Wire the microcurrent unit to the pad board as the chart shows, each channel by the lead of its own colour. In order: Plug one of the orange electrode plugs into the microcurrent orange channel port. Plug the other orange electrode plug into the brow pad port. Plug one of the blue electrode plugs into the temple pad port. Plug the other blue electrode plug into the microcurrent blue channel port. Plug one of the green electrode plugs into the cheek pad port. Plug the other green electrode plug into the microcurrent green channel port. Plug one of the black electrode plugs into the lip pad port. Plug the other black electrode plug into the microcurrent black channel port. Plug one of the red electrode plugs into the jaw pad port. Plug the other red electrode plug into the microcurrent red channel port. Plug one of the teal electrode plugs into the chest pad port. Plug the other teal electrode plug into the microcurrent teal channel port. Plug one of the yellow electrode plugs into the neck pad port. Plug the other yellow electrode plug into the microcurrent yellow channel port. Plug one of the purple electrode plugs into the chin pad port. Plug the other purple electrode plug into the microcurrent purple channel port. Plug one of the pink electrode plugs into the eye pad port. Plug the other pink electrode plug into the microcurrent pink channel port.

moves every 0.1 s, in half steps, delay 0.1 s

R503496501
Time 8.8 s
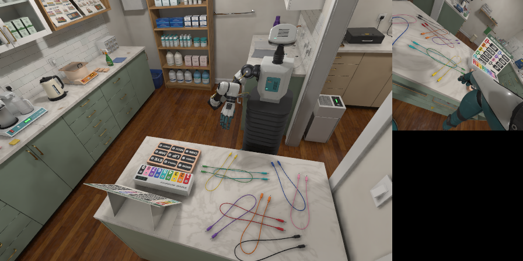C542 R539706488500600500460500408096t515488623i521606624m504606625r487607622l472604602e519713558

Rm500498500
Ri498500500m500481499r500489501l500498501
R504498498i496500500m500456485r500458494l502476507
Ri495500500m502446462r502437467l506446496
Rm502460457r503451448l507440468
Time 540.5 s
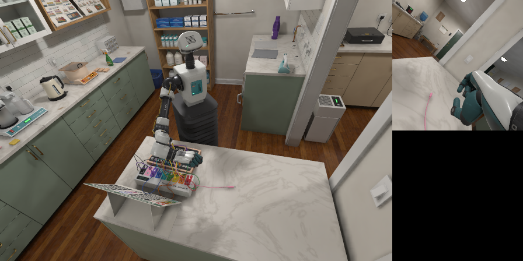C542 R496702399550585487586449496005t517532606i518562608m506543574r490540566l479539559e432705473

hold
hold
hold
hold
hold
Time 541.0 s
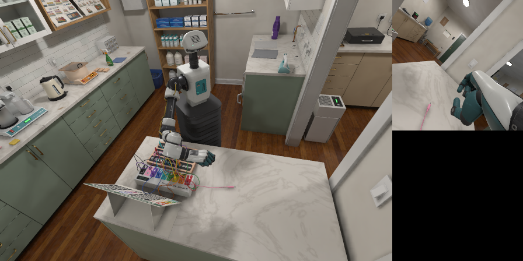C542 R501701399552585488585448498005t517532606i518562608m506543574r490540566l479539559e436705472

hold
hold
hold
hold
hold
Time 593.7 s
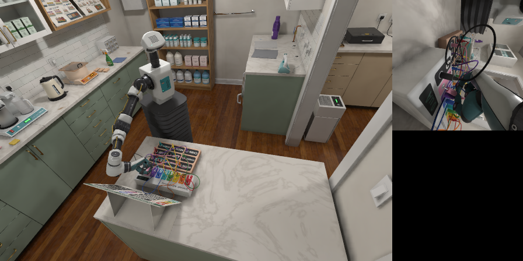C542 R413730415579557478527500596000t516541606i521555608m506545563r490543556l478542551e359695479

R496498505
R489492506498500496500
R481492506498500492500
R474492507497500490500
R470496507497500490500
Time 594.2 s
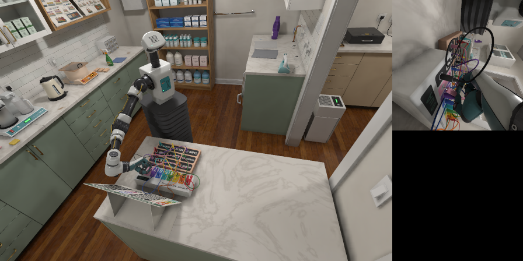C542 R411729415582553477527500596000t516541607i521555608m506545563r490543556l478542551e356694479

R465498508497500490500
R467504507498500492500t503513492i500487492
R472506507498500496500
R480508504499500498500
hold
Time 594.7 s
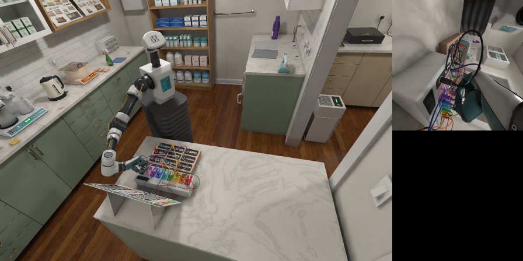C542 R407727416585547476527501596000t516541607i520556609m506545563r490543556l478542551e352692480

hold
hold
hold
hold
hold
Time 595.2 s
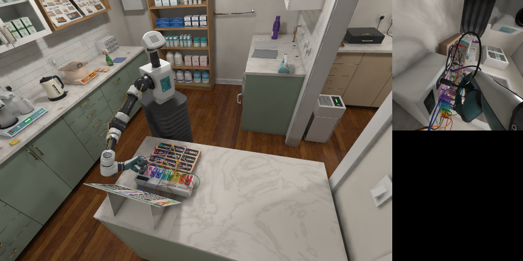C542 R406727416586546476527500596000t516541607i520556609m506545563r490543556l478542551e352692480

hold
R500510500503500510500
R508508498503500514500
R514510497505500518500
R515510498504500516500
R515510498504500516500
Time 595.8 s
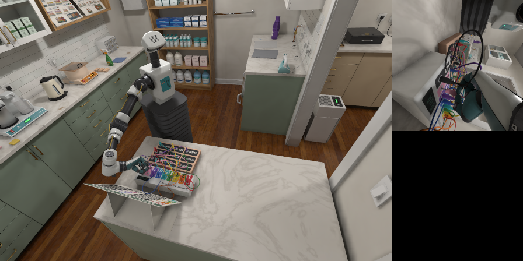C542 R409728415581554477527500596000t516541607i520556609m506545563r490543556l478542551e355693479

R515510498504500516500
R517512498504500516500
R515510498503500514500
R510506501503500510500
R504502503
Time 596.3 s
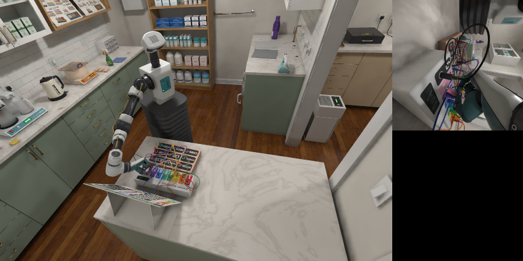C542 R412731414575563479527500596000t516541607i520556609m506545563r490543556l478542551e361694478

hold
hold
hold
hold
R499500503
R496498505499500498500
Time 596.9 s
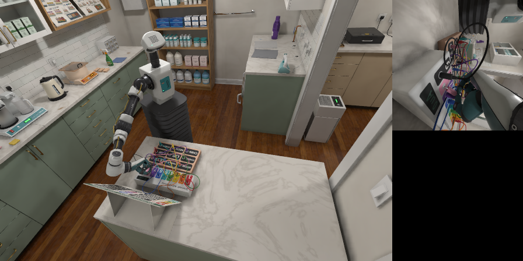C542 R412731414575563479527500596000t516541607i520556609m506545563r490543556l478542551e362694477

R488494507496500493500
R482494508496500489500
R474494510496500484500
R468496513495500482500
R464500513494500481500
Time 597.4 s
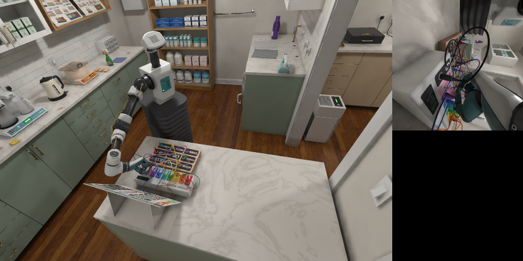C542 R410729415581555478527500596000t515541607i520556609m506545563r490543556l478542551e356693479

R466504512496500484500i502486490
R474506507497502490500
R484504504
R493502504500500500500
hold
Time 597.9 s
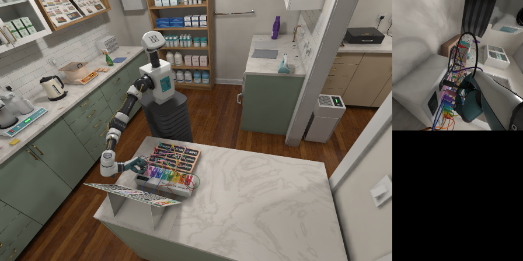C542 R405729416585547476527500596000t515541607i518556609m506545563r490543556l478542551e351692481

hold
hold
hold
hold
R498504505t505517488i504483488
R497510504t505518488i504482487
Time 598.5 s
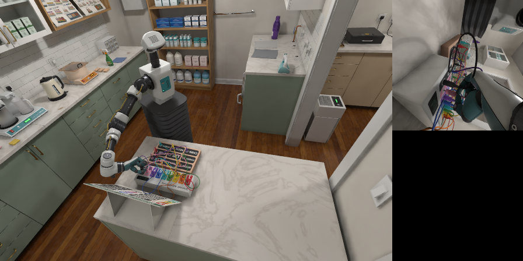C542 R405729416585547476527500596000t515541607i518556609m506545563r490543556l478542551e351692481

R497516504
R497520504
R497518504
R496520502
R496518502
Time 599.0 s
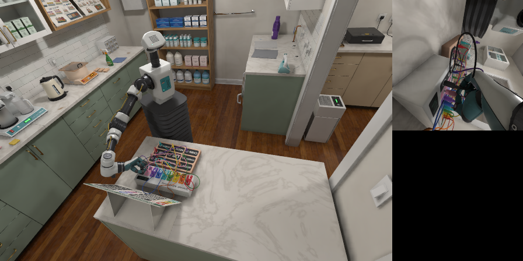C542 R405729416585546476527501596000t515541607i518556609m506545563r490543556l478542551e352693480

hold
hold
R498516501
hold
hold
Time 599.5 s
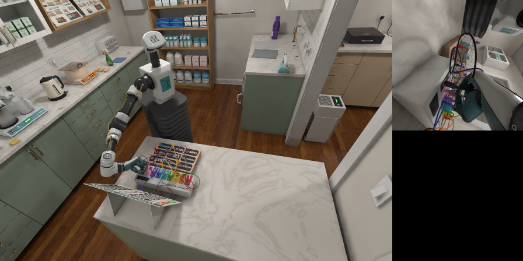C542 R405730416585546476527500596000t515541607i518556609m506545563r490543556l478542551e352693480

R497516504
hold
hold
R500516504
R501516502
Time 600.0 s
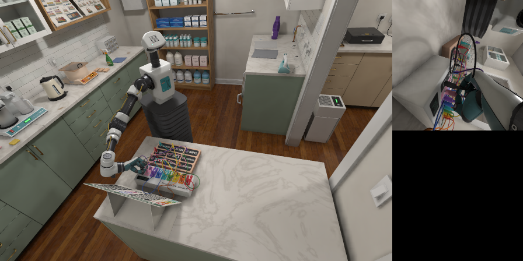C542 R405730416585546476527501596000t515541607i518556609m506545563r490543556l478542551e352693481

hold
R500516500
R497516499
R498516501
hold
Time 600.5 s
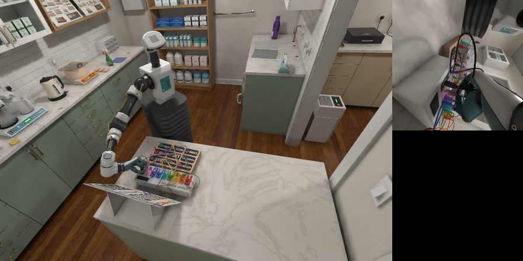C542 R405731416585547476527500596000t515541607i518556609m506545563r490543556l478542551e353693480

hold
hold
R501498502500500500500
Rt505515489i504484489m500500501r500500501
R500500504t504506495i502493494m500499505r500500503l500499501
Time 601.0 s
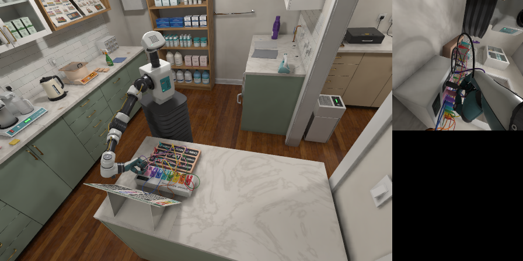C542 R405731416585547477527500596000t515541607i518556609m506545563r490543556l478542551e352693480

R498500505499500503500t503495499i500503498m500501508r500498508l500499505
R498498505t502492501i499506499m500499509r500498505l501498507
R498496505t501491502i499506500r500499503
R500494504t500493500m500499504r500500502l501499503
R500492504t500498499i500501500
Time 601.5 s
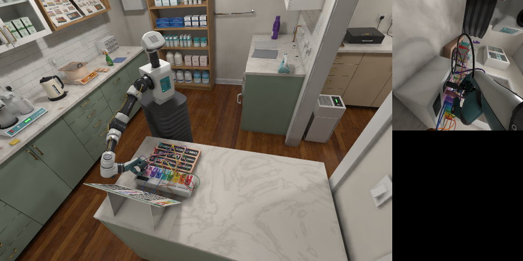C542 R405731416585547476527500596006t517531607i518562608m506543573r490541563l479539558e351693481

Rt500501499r500500502l500500501
Rr500500502l500500501
hold
hold
R486484508
R468470513
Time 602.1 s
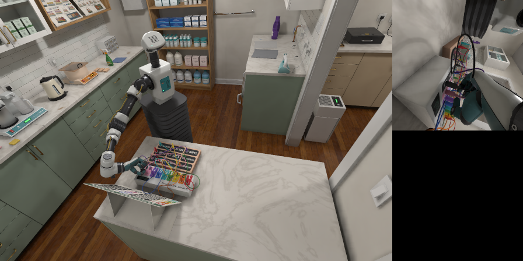C542 R404730416585547477527500596005t517532606i518562608m506543574r490541566l478539560e351692481

R444452519
R434442525
R437442523
R452454520
R471472514
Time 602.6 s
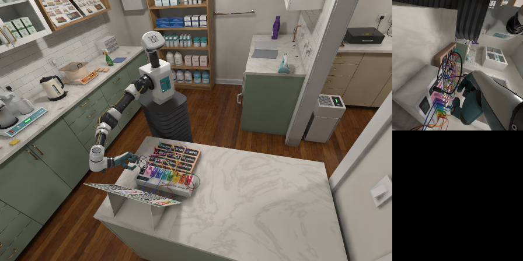C542 R391719420585548476527500596005t517532606i518562608m506543574r490541566l478539560e337680484

R484482509
hold
hold
hold
hold
hold
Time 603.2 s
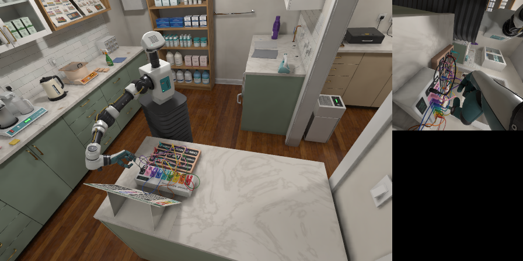C542 R389717420585547477526500596005t517532606i518562608m506543574r490541566l478539560e335678485

R505478509504498498500t499489501i498511500
R511458512508496498500
R515428515511496494500
R514410513509498495500t500497499
R504396507501500497500
R495396498495502503500
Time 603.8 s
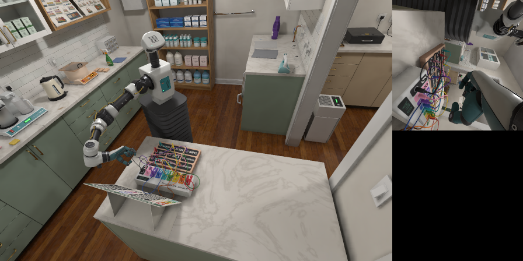C542 R391701422586546481525494597022t517521606i516573608m506543574r490541566l478539560e334671484

R489412497490504503500
R490434499490504503500
R494460501
R496476502
hold
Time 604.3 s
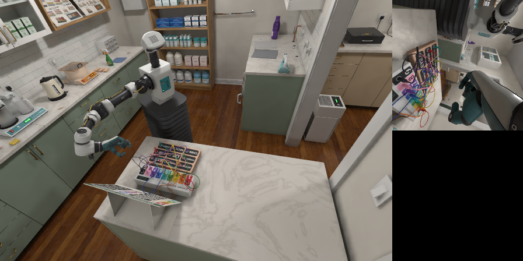C542 R389687421585547477527500596022t517521606i516573608m506543574r490541566l478539560e331663485

hold
hold
hold
hold
hold
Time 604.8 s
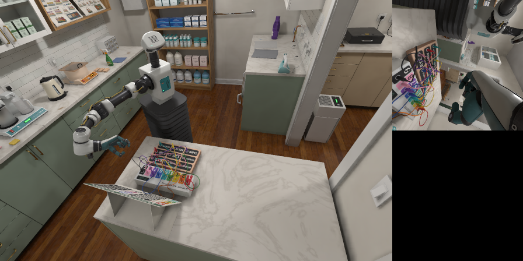C542 R389687421585547477527500596022t517521606i516573608m506543574r490541566l478539560e332663485

R503498505
hold
hold
hold
hold
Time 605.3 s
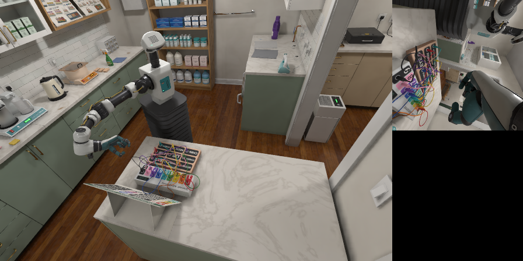C542 R389687421585547477527500596022t517521606i516573608m506543574r490541566l478539560e332663485

done
